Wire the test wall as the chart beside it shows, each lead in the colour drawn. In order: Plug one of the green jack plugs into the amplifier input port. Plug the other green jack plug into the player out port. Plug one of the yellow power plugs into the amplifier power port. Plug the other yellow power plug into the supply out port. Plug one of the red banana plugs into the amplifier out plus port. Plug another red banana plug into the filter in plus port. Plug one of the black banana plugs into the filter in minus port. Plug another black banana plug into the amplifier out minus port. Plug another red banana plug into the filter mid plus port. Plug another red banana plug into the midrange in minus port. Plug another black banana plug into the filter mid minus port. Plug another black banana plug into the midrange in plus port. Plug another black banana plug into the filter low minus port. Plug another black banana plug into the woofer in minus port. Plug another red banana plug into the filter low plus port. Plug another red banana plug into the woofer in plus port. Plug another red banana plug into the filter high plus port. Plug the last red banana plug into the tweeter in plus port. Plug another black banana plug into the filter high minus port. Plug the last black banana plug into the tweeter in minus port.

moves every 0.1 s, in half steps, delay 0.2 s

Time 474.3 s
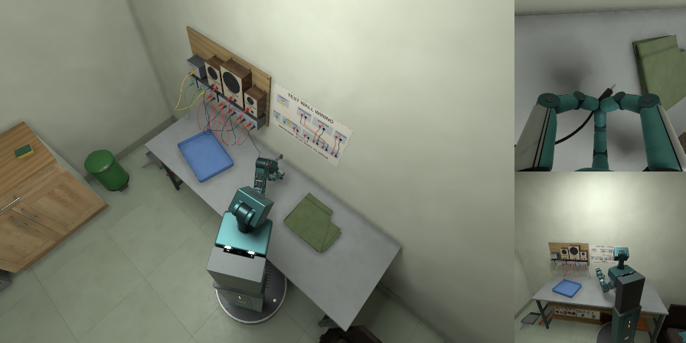C559 R533876465547588488505484401004t500488636i508505634m491505637e500866403

R450386540524466504500t500508494i496497498m510493491
R446390542522464502500i495497497m511492490
R440396544520462500500t500509493m511492490
R432400548520460498500i494496497m512491489
R428406550520460496500t500509494i492495494
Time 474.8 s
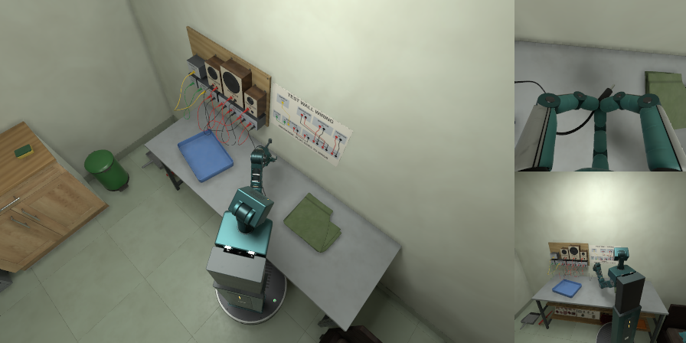C559 R518847477543587523538505408003t500489636i507504634m491505637e498856414

R422414554518460496500t500510494m514492489
R418420558516458496500t500510493i491495493m515492488
R416426562514458494500t500511492i490494492m516491487
R412430562514458492500t500512491m516491486
R408434562516456492500i489494491m517490485
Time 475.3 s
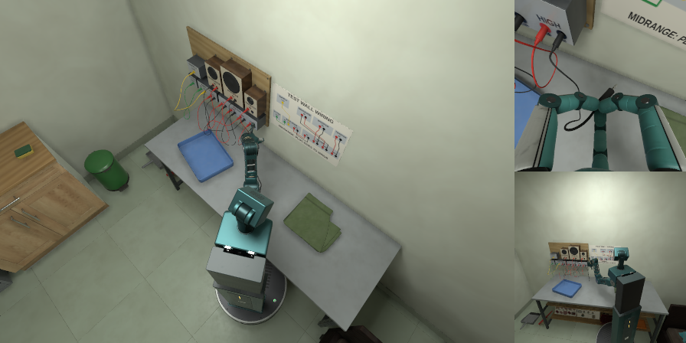C559 R498823492533580551569516430001t500489636i505503633m491505637e492842425

R412436562516456492500i488493490
R436446568514460492500t500513490m518489484
R470456572514468494500t500514490i487493489m519489483
R506476562510482498500t500514489i487492488m520489482
R528492546504494500500t500515488i486492487m520488481
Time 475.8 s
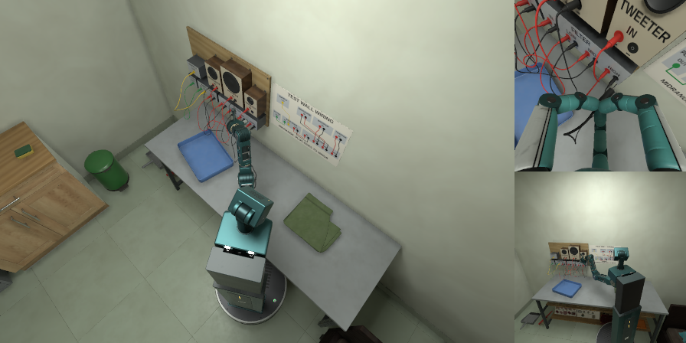C559 R476806510516570569591516462001t500490637i505503633m491505637e485828431

R526502524i485492487
R510502508t500516488i485491486m521488480
Rt500514489i487492488m519489482
R500500500m520489482
R502500502
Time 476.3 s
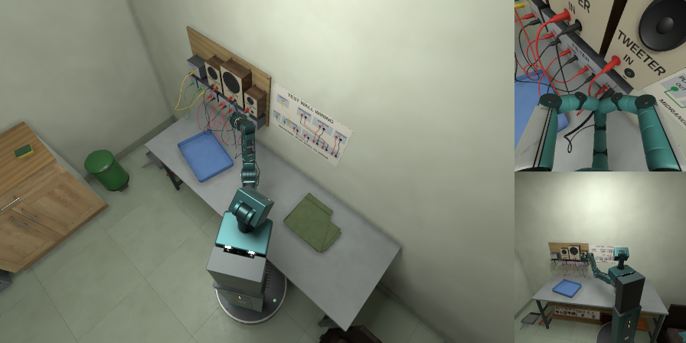C559 R480804518513568572593517467001t500490637i505503634m491505638e490822433

R510500508502502498500
R514500514
R518500518502502498500
R518500520504504498500
R516500518
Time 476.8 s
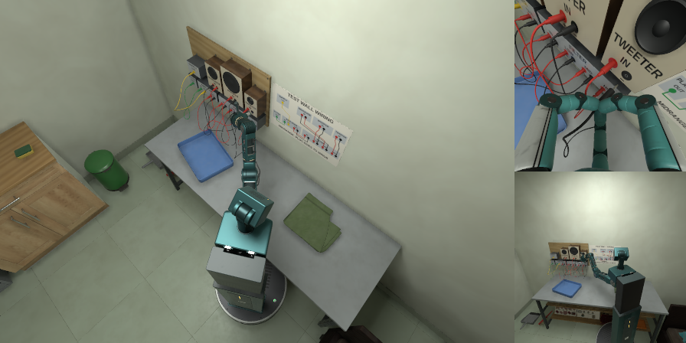C559 R482804520514568572593516466001t500490637i505503634m491505638e490822433

R514500514
R512500512
R510500510
R508500508
R506500506
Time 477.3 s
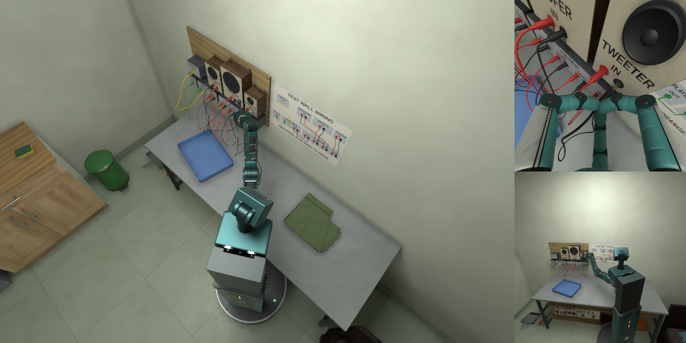C559 R486804524516566573592516465001t500490637i505503634m491505638e492820434

R504500504
R502498502
hold
hold
R506500508t500516487i485491486m522487479
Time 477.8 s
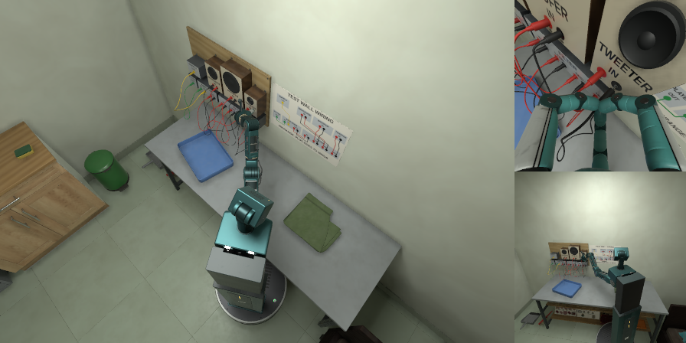C559 R487804525516566573592516465001t500490637i505503634m491505638e493819434

R512500512t500518485i483490483m524486476
R516500514t500519484i481489481m525485474
R516502516
R518502516
R520502516
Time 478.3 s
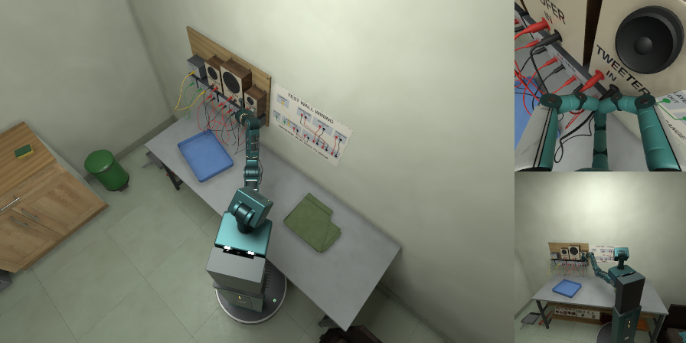C559 R487804527516567573592516466000t500490637i505503634m491505638e494818434

hold
R520504516
hold
hold
R514504506
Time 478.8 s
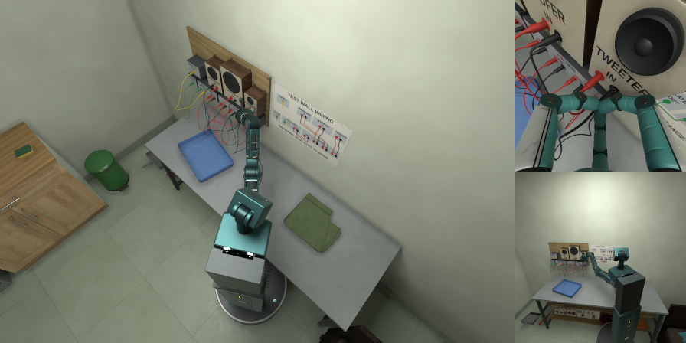C559 R488804527515567573593516466001t500490637i505503634m491505637e494817434

R510504498
R512504502
R514502510
R518500514
R522502516
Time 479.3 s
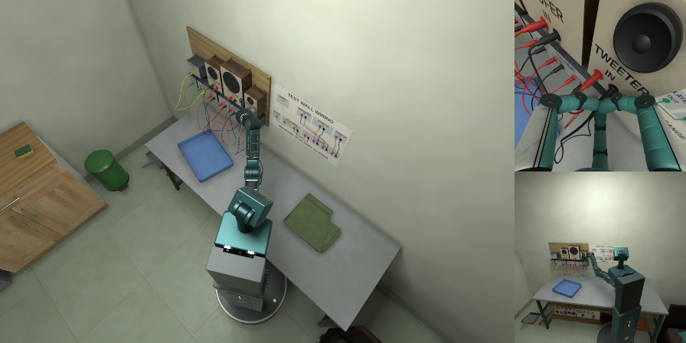C559 R488804527515566573593516466000t500490637i505503634m491505638e494818434

R522504516
hold
hold
hold
R508500506
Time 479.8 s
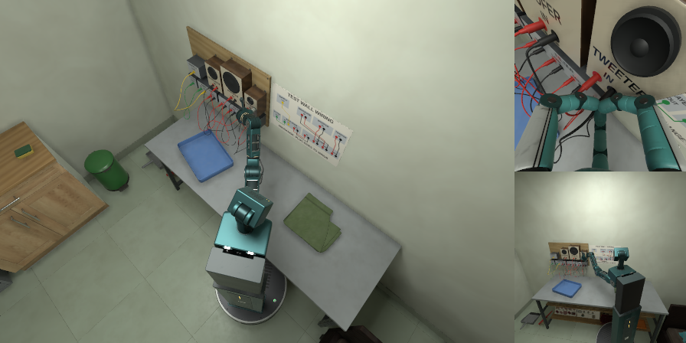C559 R489804528515567573593516466000t500490637i505503634m491505638e495817434

R502500502
R500500498
R498500496
hold
Rt500518484i482490482m524486475
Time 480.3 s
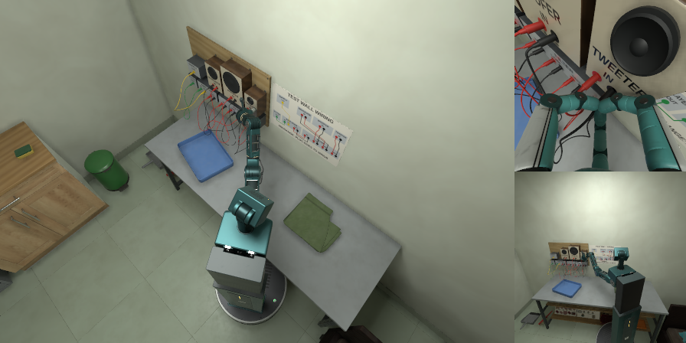C559 R489804528516566573592516465000t500490637i505503634m491505638e494817434

R498500498t500515488i486492487m521488481
Rt500517487i484491486m522487479
Rt500516488i485492487m521488480
Rt500513490i488493490m519489484
R500500500t500502499i500500502m506497497
R500498498t500481510i521512513m484509509
R500496498t500470512i530517514m472516511
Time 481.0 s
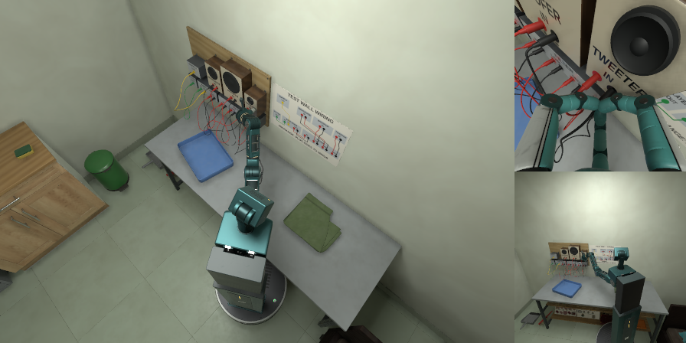C559 R489804528516566573592516465000t500490638i505503634m491505638e494817434

R500494494t500469510i533519513m470518510
R498486484t500483503i520512505m482510504
R496468468t500491501i519511504m494504501
R492450446t500495499i515508502
R472448426498496500500t500499500i505503501
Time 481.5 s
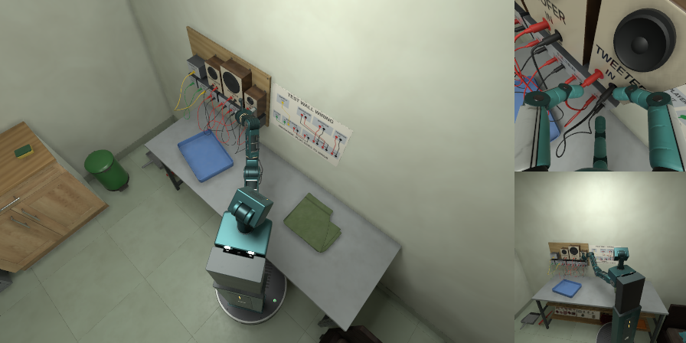C559 R487803525516566573592516465060t500461650i530517649m464521650e494818434

R440470414498490502500i497498500
R416500412496486506500
R406528418494486506500t500501500i496497499
R404542422492486506500
R402550424492484506500
